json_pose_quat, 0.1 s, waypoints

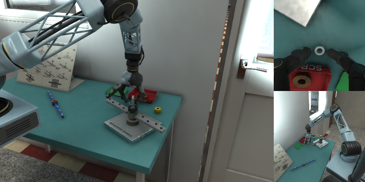R 722 -104 36, -3 5 -100, -35 94 5, 33, tips 0 -29 175, 30 125 157, 0 27 178, -30 125 157. Camera -197 -794 669, 73 52 -45, 58 -81 1
{"arm": {"position": [0.722, -0.104, 0.036], "rotation": [0.008, 0.177, -0.984, -0.025], "gripper": 0.033, "thumb": [0.000, -0.029, 0.175], "index": [0.030, 0.125, 0.157], "middle": [0.000, 0.027, 0.178], "ring": [-0.030, 0.125, 0.157]}}

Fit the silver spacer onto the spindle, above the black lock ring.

{"arm": {"position": [0.722, -0.104, 0.024], "rotation": [0.007, 0.177, -0.984, -0.025], "gripper": 0.034, "thumb": [0.000, -0.030, 0.176], "index": [0.030, 0.124, 0.158], "middle": [0.000, 0.027, 0.177], "ring": [-0.030, 0.126, 0.157]}}
